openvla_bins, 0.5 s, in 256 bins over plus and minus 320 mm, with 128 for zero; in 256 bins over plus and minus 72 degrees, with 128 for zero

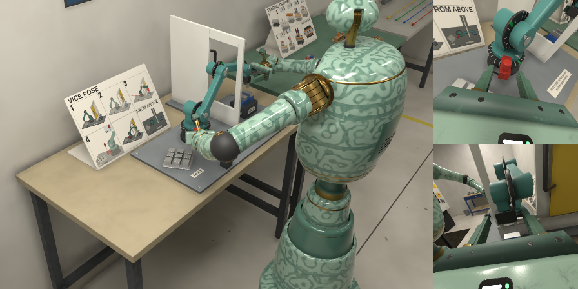R 140 -302 2163, -61 40 -68, -79 -38 49, 68. L -74 -44 1909, -12 -17 98, 99 -4 12, 50. Base. Camera 2013, 4 -82 -57

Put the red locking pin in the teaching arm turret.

149 110 128 142 135 120 157 132 127 95 128 128 128 115 128 128 128
